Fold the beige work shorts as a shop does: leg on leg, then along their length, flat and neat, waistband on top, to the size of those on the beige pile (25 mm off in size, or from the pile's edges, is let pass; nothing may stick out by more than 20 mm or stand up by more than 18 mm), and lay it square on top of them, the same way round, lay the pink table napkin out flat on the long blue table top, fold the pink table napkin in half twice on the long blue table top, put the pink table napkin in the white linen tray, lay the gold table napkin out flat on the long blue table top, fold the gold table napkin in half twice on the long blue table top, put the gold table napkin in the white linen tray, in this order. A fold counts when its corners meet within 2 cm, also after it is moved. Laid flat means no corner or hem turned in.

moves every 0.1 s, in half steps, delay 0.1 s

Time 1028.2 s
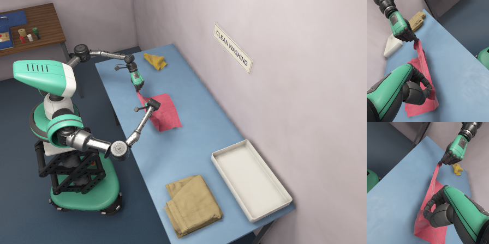C551 R450844544502600495466505594000t514543622i516555624m506545562r490543556l478542551e420810454 L422844603498600505450495587000t510454621i517448624m506455563r490457556l478459551e333794641

R463532482494500498500e490502471 L463534482504500504500
R463532482 L461532482
R463532482496500498500 L463532482504500502500
R461534482494500498500 L463532482504500504500
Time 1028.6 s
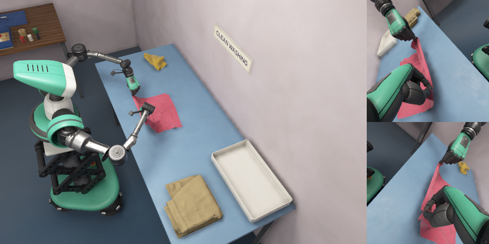C551 R442851541503600492467508594000t514543622i516555624m506545562r490543556l478542551e418811448 L415851599496600507450492586000t510454621i517448624m506455563r490457556l478459551e328795643

R461532482494500498500 L463532480504500504500
R461532482496500498500 L461534481504500504500
R463532482496500498500 L461534482504500502500e480500505
R463534482496498498500 L463532482504500502500
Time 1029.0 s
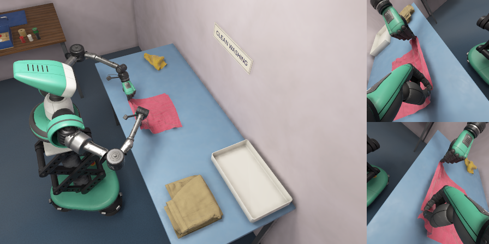C551 R435857538504599489467512594000t514544622i516555624m506545562r490543556l478542551e416813443 L408857596494599510451488586000t510454621i517448624m506455563r490457556l478459551e324797644

R465534482496500500500 L465534482504500502500
R465536484496500500500 L465536484
R469532486496500498500 L469532486502500502500
R471528488 L473528488502500502500
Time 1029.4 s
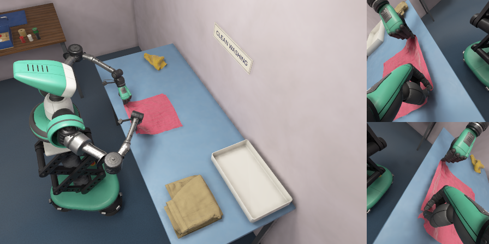C551 R427864534505599486467515593000t514544622i516555624m506545562r490543556l478542551e413815439 L400865592493599513451485586000t509454621i517449624m506455563r490457556l478459551e320798645

R479522489498500500500 L479522491502500502500
R488516493498500500500 L486516493502500502500
R494508496
hold
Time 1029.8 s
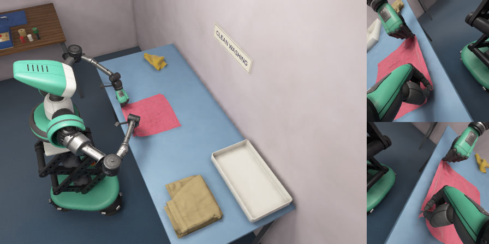C551 R422870531506599484467517593000t514544622i516555624m506545562r490543556l478542551e412816437 L394870590492599515451483585000t509454621i517449624m506455563r490457556l478459551e319799646

hold
hold
R498498498496500498500t505526487i506472485m500500501l500500501 L498498500504500502500t509477488i505526485
R500498496494500496500t503515494i503482492m500499504r500498503l501500501 L496498502506500502500t508487495i503516493m500500502r500501502l500500501
R501498492t501495500i500501499m500497506r500498507l501498505 L494498506504500502500t506508502i499497500m500501508r500502506l501502506
